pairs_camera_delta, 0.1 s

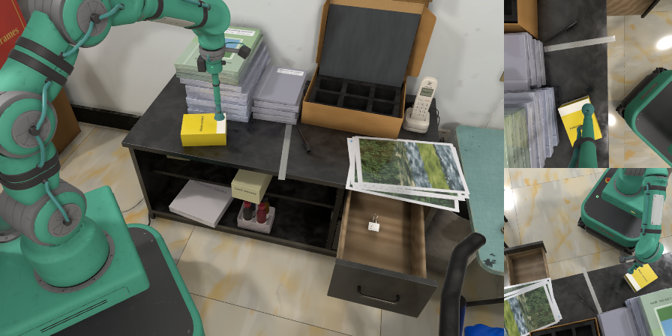R -98 -152 1173, 2 71 70, -14 70 -70, 40. Camera 994, -1 -71 -71

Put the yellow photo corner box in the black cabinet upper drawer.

position x=-36 y=-21 z=+18 rotation rx=-0.1 ry=-1.1 rz=-0.3
